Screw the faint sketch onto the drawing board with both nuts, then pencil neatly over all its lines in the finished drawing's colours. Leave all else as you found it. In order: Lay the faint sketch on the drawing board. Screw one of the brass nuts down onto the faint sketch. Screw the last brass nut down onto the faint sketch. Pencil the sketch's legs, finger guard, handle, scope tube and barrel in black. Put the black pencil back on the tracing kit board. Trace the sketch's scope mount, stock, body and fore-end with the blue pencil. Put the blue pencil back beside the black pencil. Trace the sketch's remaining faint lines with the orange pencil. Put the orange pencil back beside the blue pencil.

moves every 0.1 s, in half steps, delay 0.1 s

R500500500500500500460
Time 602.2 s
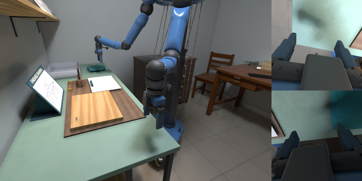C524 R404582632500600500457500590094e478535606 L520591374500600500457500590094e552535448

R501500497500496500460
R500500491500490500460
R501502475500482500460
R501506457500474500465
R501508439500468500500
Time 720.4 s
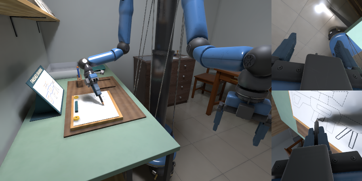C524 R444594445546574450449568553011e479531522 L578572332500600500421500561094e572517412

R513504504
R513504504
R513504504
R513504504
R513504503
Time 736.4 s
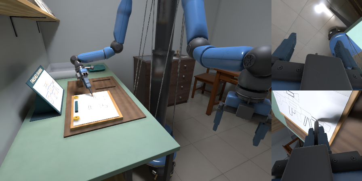C524 R418594476547573450449568552011e465529522 L578572332500600500421500561094e572517412

R496504511
R495504512
R495504512
R495504512
R495504512
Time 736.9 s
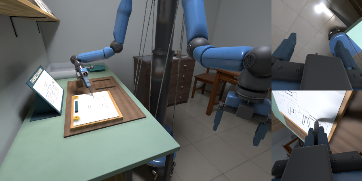C524 R417594479547573450449568552011e465529522 L578572332500600500421500561094e572517412

R495504512
R495504512
R494504510
R494504510
R495504512
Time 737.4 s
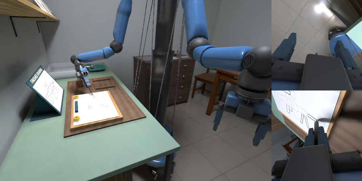C524 R416594481547573451449568552011e464529522 L578572332500600500421500561094e572517412

R496504511
R496504509
hold
hold
hold
R497492504505498504500
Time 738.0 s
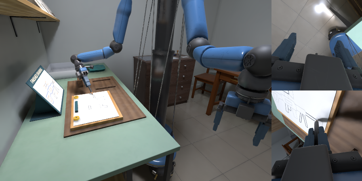C524 R416594483547573451449568552011e464529523 L578572332500600500421500561094e572517412

R495480507505496506500
R485474519505492513500
R472478532505488520500
R463482546507484523500
R457486556508482525500
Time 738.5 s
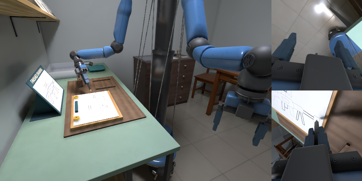C524 R410589490540582459435557551011e465529523 L578572332500600500421500561094e572517412

R454486559509480527500
R454482559511478526500
R456480558513478525500
R456478558513480525500
R457476558514478522500
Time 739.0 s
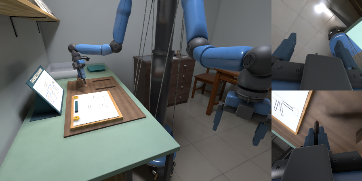C524 R399585504526593473416536541011e463528525 L577572332500600500421500561094e572517412

R460474558514478522500
R461472556514478522500
R461472556515478521500
R462472553517478520500
R466474549516478519500
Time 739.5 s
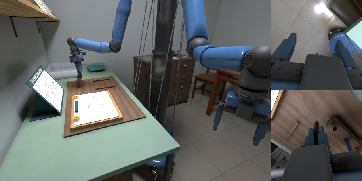C524 R388577520510599490404513526011e461528526 L577572332500600500421500561094e572517412

R474482538514482513500
R481490528510488511500
R489500519506492508500
R495508512
R497510504501498502500
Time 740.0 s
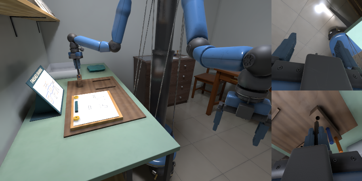C524 R382575529500600500401500513011e461528526 L577572332500600500421500561094e572517412

R498508501
R500506500
hold
hold
hold
